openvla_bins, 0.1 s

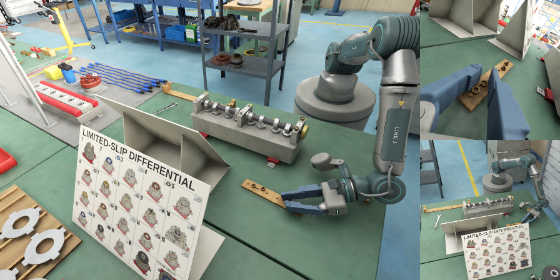R 223 171 718, -92 20 34, 11 -69 71, 17. Base. Camera 633, -7 -76 -64

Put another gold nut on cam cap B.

128 128 128 128 128 128 28 128 128 128
